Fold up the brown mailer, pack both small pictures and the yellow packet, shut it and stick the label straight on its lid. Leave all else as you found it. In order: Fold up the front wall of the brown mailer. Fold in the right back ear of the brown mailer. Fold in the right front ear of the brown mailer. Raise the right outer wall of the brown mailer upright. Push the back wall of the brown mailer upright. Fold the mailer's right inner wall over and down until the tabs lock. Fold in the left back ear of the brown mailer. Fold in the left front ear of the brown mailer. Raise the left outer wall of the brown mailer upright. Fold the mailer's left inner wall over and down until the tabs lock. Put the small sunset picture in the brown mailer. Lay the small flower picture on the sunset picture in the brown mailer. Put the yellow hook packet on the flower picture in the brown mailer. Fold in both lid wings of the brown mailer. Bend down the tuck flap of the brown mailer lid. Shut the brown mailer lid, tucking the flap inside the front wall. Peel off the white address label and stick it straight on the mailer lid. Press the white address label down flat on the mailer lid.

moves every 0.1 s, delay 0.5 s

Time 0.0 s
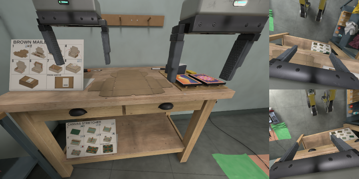C528 R535521296500600500400500492110e597484264 L468516313500600500400500492110e423476258

hold
R500498500 L500498500
R500494500e500494500 L500494500e500494500
R500488500e500488500 L500489500e500488500
R500483500e500482500 L500483500e500482500
R500479500e500480500 L500478500e500480500
R500474500e499478500 L500474500e501478500
R500474500e499478500 L500475500e501478500
R500478500e500478500 L500478500e500479500
R500480500e500479500 L501479500e500479500
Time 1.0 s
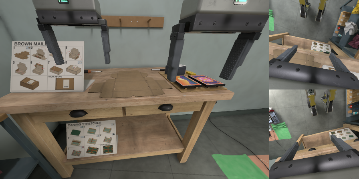C528 R535520296500600500400500492110e597485264 L468516313500600500400500492110e423477258

R500479500e500479500 L500479500e500479500
R500478500e500479500 L500479500e500479500
R500480500e500479500 L500480500e499479500
R500480500e500479500 L500480500e500479500
R500479500e500479500 L500479500e500479500
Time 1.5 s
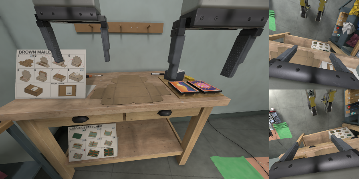C528 R535519296500600500400500492110e597485264 L468514313500600500400500492110e424477258

R500479500e500479500 L500479500e500479500
R500479500e500479500 L500479500e500479500
R500480500e500479500 L500480500e500479500
R500480500e500479500 L500480500e500479500
R500479500e500479500 L500479500e500479500
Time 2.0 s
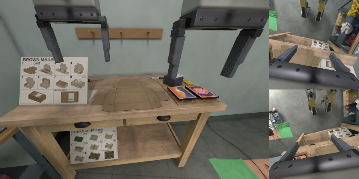C528 R535519296500600500400500492110e597485264 L468514313500600500400500492110e424477258

R500479500e500479500 L500479500e500479500
R500480500e500479500 L500480500e500479500
R500483500e501480500 L500483500e499480500
R500488500e502483501 L500488500e498482500
R500494500e501491501 L500494500
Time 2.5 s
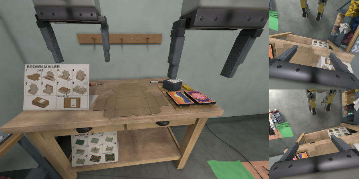C528 R535519296500600500400500492110e597485264 L468514313500600500400500492110e424477258

hold
hold
hold
hold
B499500496
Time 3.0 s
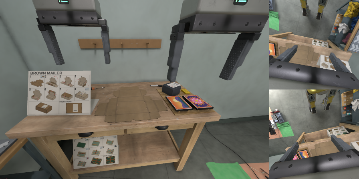C528 R535521296500600500400500492110e597485264 L468516313500600501400500492110e423477258

B497500485
B493500471
B490500457
L502499499 B487501445
R501500499 B485501435
R501500499 B484501429
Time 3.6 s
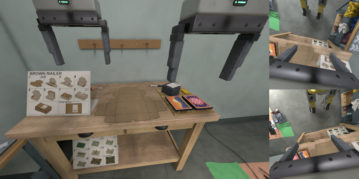C528 R535521296500600500400500492110e597484265 L468516313500600500400500492110e423476258

B483501426
B483501426
L500500500 B484501430
B486501436
B488501445
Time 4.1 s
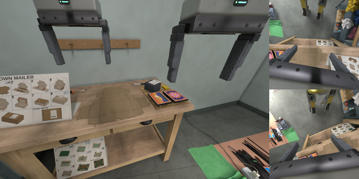C528 R535521296500600500400500492110e596484268 L469516313500600500400500492110e422476257

B490501456
L499500500 B493500470
R499500501 L498500500 B496500484
B503500495
B513500499
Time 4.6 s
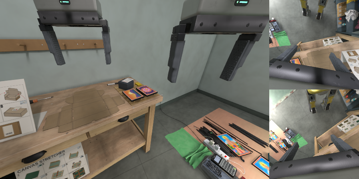C528 R535521296500600500400500492110e596485267 L469516313500600500400500492110e423476257

R499500502 B526500498
B539500495
B550500493
B557499491
B562499491
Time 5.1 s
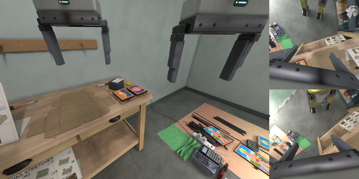C528 R535521296500600500400500492110e597485264 L469516313500600501400500492110e423476258

R500500500 L500500500 B564499491
B563500491
B559500492
B553500493
B544499494
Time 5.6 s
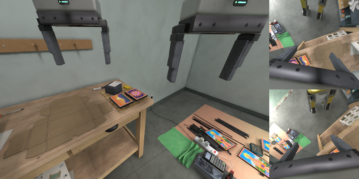C528 R535521296500600500400500492110e597484261 L469516313500600501400500492110e424476255

B533499495
B520500497
B508500500
B500500508
B498500520
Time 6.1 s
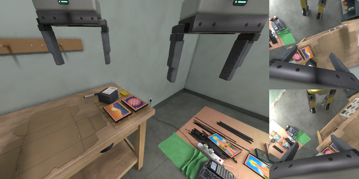C528 R535521296500600500400500492110e597484262 L468516313500600500400500492110e423476255

B498500534
B499500547
R499500501 B498500558
L499500499 B498500566
B498500572
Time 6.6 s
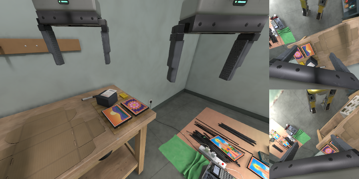C528 R535521296500600500400500492110e597484264 L468516313500600500400500492110e423476259

R499500500 L499500500 B498500575
B497500576
B497500574
B497500570
B498500563
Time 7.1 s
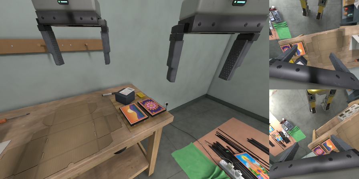C528 R535521296500600500400500492110e598484262 L468516313500600500400500492110e424476260

R501500500 B498499554
B499499542
B499500529
L501500500 B499500516
R501500500 L501500501
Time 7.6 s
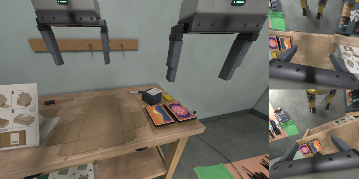C528 R535521296500600500400500492110e598484262 L468516313500600501400500492110e424476260

hold
hold
L500500500
hold
hold
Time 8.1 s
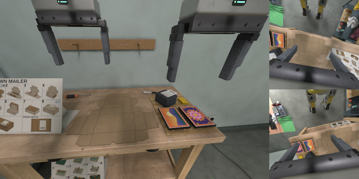C528 R535520296500600500400500492110e597484264 L468516313500600500400500492110e423476258

hold
hold
hold
Re502506508
Re503512516
Re503515519
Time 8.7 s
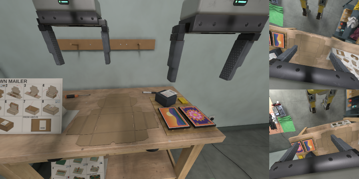C528 R535521296500600500400500492110e597484264 L468516313500600500400500492110e423476258

Re502515518
Re501515518
Re500515518
hold
hold
hold
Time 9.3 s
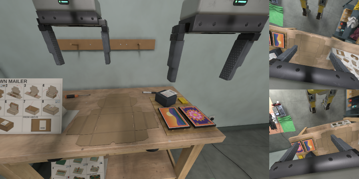C528 R535520296500600500400500492110e598488270 L468516313500600500400500492110e423476258

hold
Le495505506
Le490511513
Le487514516
Le488516517
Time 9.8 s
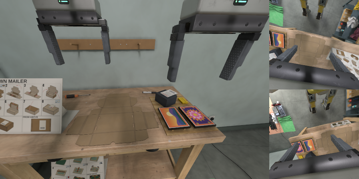C528 R535520296500600500400500492110e598494276 L468516313500600500400500492110e423476258

Le490517518
Le492517518
Le493517517
Le495518517
Le497514513
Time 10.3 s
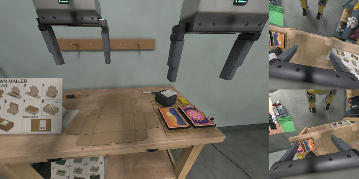C528 R535520296500600500400500492110e598494276 L469516313500600500400500492110e420480263

hold
hold
hold
R495513519509498506488 L485516506509502495487e472505485
R490526538517496511475 L471532512517504490474e446519474
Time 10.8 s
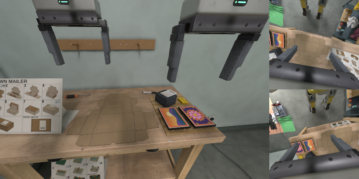C528 R535521296500600500400500492110e598494276 L469516313500600501400500492110e416489272

R488533545520495514500 L464539514521503487500e437533471
R489534544521496515487 L467540516521501487485e442541470
R493536542521498515500 L471539518521497487500e450543468
R495539538520500515486 L472540520521493488485
R496542534519503514500 L474540524521487489500
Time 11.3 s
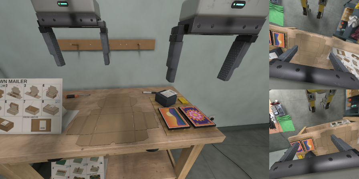C528 R534523299497600505400497491102e599495276 L466518314502600505400503493097e411491271

R497544531519507513486 L478540527519482490485
R499545528517511510500 L484540530517477491500
R500545526515516508485 L488540533514473492484
R498544527513521506500 L493539536510470493500
R496541528511524504488 L496539538506468493485e520500542
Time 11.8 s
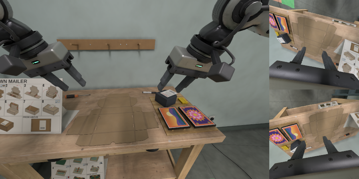C528 R530541322471587539405477481058e611511276 L449539323524587543404528497054e383512255

R495536529509527502500 L498539540500467493500
R494531529507529501490 L498539539496468493494
R493527531504529501500 L496539538491470492500
R491525532501529502495 L492540536488472490500
R490523534499530503500 L486540532487475487500
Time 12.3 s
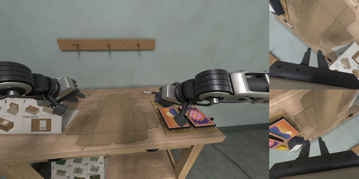C528 R529565337472566569406466495029e614525280 L441561339510568573417546468023e379524255

R489523535497530506500 L480541528488478485500
R489525536494528511500 L473539524489481483500
R490528537491525516500 L469537520491483481500
R493528533489520521500 L466536517493485480500
R496526528488515525500 L466533514494487481500
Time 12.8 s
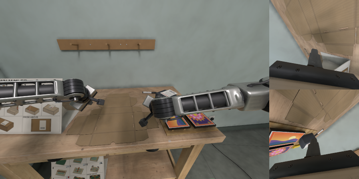C528 R525581353510559580416462538000e590533301 L439582359481576562454549426000e395527279

R499524523488511526500 L478519508497492488500
R500523520488509526500 L493506503
R501521517488508526500
R501519515489506524500
R501511510494504515500
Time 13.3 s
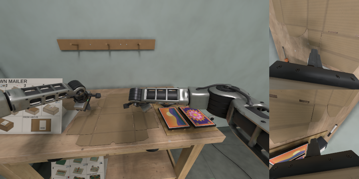C528 R520595372530573561454456577000e568543308 L425603371491591541498541409000e400539284

R500503503498501506500
hold
R500500500
hold
hold
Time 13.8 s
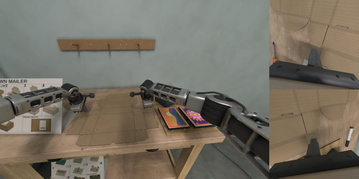C528 R520607382500592539489462592000e568551307 L419608373498593538509538408000e400543285

R500509498 L501509499
R500517495 L501517497
R499516492 L503516493
R497508489 L505508490
R495503483 L504503484
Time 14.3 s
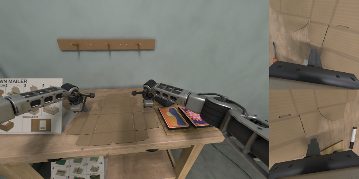C528 R520608383496593537491463592000e568552307 L419608373497593538508538408000e400543285

R495501479 L502502478
R495501477 L500502476
R496501478 L498502477499500500500
R497501478 L497502477
R498501480 L497501478e488494488
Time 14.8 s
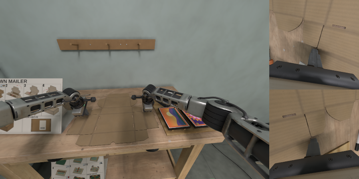C528 R519614379496593537491463592000e570555306 L421613370498592538508538408000e399545284

R500497489 L496497488
R503491500 L495491499
R504481504 L494481504
R503475501500500501517 L497474501500500499510
R493482493497501506500 L505475492503502493508
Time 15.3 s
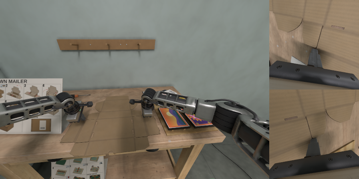C528 R517614367496593538491462592000e576556304 L420614358498592538509538408000e391544276

R481493486493501511527 L514480483507504487508
R472497481491500513500 L518485477508506484500
R468496480490499514516 L521487474507507484514
R467495479490499513500 L524492467506507484500
R467494479490499513517 L527498460505507485513
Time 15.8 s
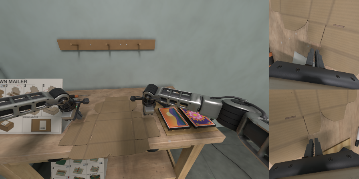C528 R518606366494593537492463592017e579553304 L419605357499592538509538408010e388540273

R467495479490499513500 L530504456504509487500
R469498480490499514504 L533508458504510491512
R471502479491498514500 L537504468507511493500
R473507477492496514500 L540496478511512493506
R475511477492493512500 L539491486514511492500
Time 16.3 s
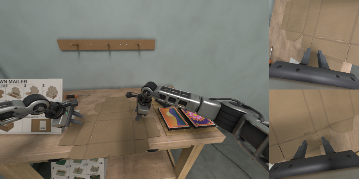C528 R502603356472594521499478598063e578555304 L430599342529583548511547412037e378541256

R478514479492492510500 L537491488513509491500
R487515487495494506500 L535502481509506492500
R495516496 L532515470505504492500
R500515500 L522526461498500494500
R500514500 L510529460494497496500
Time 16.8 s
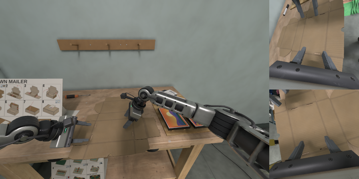C528 R487604344449586503498495600070e575562303 L449599324551569551502558418056e374544244

R501509500 L503520475495497499500
L501507491498499500500
hold
hold
hold
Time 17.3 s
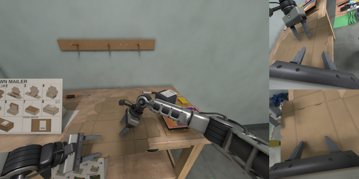C528 R482612340443582494491500600070e572568301 L464605310563557553506564423056e374550242

hold
L500501501
hold
L500501501
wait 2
L512509508
L523518515
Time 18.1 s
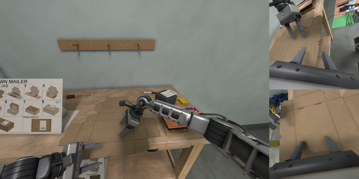C528 R482613340442581495491500600070e572569301 L464609306562558552507562422056e373552239

L525520518
L519517516
L510507513e508515511
L503497510e503506504
L499490505
L499487502
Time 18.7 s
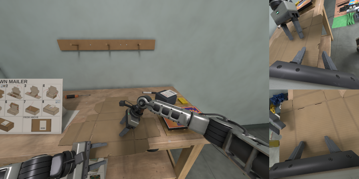C528 R482613340442581495491500600070e572569301 L470614310563558552507562422056e376558245

L500486501
L500485502
L500485503
L500486504
R501505500 L500490503
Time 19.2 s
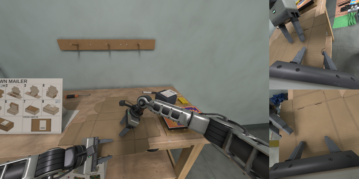C528 R482612340442581495491500600070e572569301 L474614315562559552507562422056e380564251

hold
hold
L500499501500500500460
L500499501500500500460
L500499501500500500460
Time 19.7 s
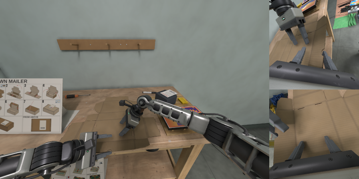C528 R482612340442581494491500600070e572569301 L474607316562559552507562422056e379560251

L500500502500500500483
hold
hold
R501502498
R500488498
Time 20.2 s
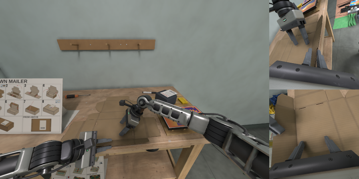C528 R482612340442581495491500600070e572569301 L474606315562558552507562422015e379560251

R500474499
R500475501
hold
hold
hold
R515500518501506503479 L499503501491501499500
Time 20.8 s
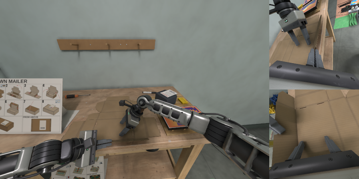C528 R482611339443582494491500600070e572568301 L474605316562558553507563423003e378560251

R531500536501512506460 L499503503484502499500
R539500544501514508476 L499502505481503500500
R538500543501514509479 L499503504481504500500e505484519
R538501542501515508500 L499503503481504500500e507488519
R540504541502515508492 L499503503481504501500
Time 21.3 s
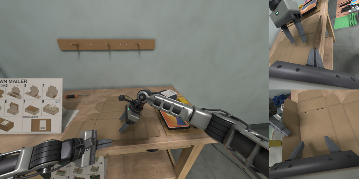C528 R482605340443582495491500600070e573565302 L474605316562558553507563423003e379560251

R541505540502514508500 L499503503481504501500
R542506539501514508500 L499503502482505501500
R542506539501515508500 L499502502482505501500
R539507535502514507500 L498500501482505500500
R525504522502509504500 L496494500488505495500
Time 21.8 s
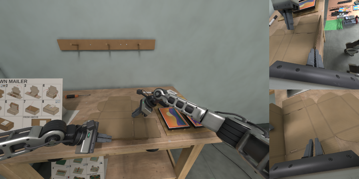C528 R500605360433573511515499599008e583567298 L473604319566568532503540409003e380552259

R509501508 L494487499494503489500
R500500501500500500500 L492483499498501486500
R497501500 L493483500498499486500
R487504501501499502500 L496490500498499491500
R475507502502497504500 L498497500
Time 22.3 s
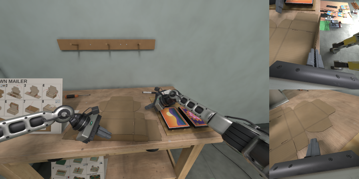C528 R522607381429563532540500591000e586570295 L472602321567574507497512401003e385551267

R469508503501496503500 L500501500499500498500
R468506503501497502500 L500501500
R468503502501497501500
R470499501500497500500 L501502500499500499500
R481482498500494500500 L504509500497500504500
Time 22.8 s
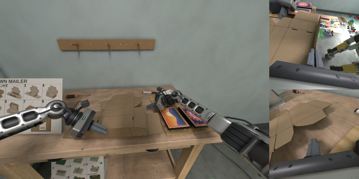C528 R523608383428561534542500591000e585570296 L469595322580561502496508400003e383553263

R492466493500491500500 L507516501496500510500
R499459488500490500500 L509520500497501513500
R499459484500490500500 L507520499499501513500
R498462478500491500500 L505513498500502509500
R498466475500492500500
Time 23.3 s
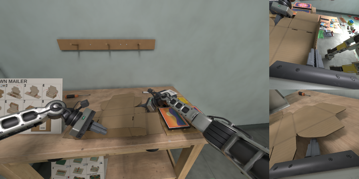C528 R506611384424557530537500593000e572571300 L469595322580561501496508400003e383553263

R498481482
R499494493
L501506498498502502500
hold
R499499498500499500500
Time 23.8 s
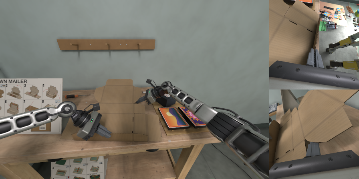C528 R504591377420558517521500598000e577564302 L472602322568574502497505400003e386552269

R498492485500498500500
R498486470500497501500
R498485460500496501500
R496491456499496500500 L501506498500502502500
R493504453 L501507498507500501500e496498495
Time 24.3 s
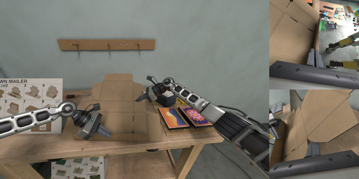C528 R504586372419558514517500599000e580563301 L472602322568574501497505400003e386552269

R491517452 L501507497514499501500e491498488
R491524463 L502507498512498501500e493500490
R495515485 Le498500497
R498511496
R498506498
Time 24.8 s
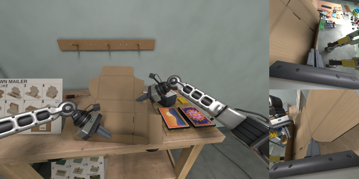C528 R504577357418556513514498599000e591564296 L472602321567574499493504400003e386552270

hold
R498502503
R499500520
R501498539 L501506502502499501500
R501503548500501500500 L501508499508499500500
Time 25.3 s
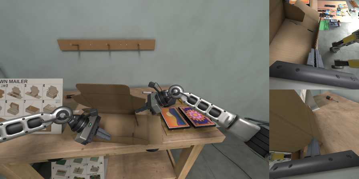C528 R503584345419557510512500599000e598567290 L472603320568573508494517402003e384551266

R501510548500503500500 L500509495514500500500
R501519545500504500500 L500510493517501500500
R502524543501506500500 L499511492517502500500
R506529538502508499500 L499511492517502500500
R513530530503508498500 L500510492516502500500
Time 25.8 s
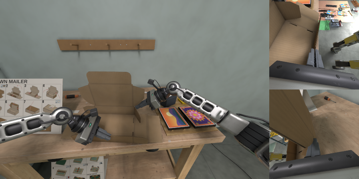C528 R503584355419557509511500599000e593566293 L472603320567573512496520402003e383551265

R527529516506506495500 L500508493509502500500
R540525503509504492500
R545521488511502490500
R539519478510501489500
R523512483506500493500
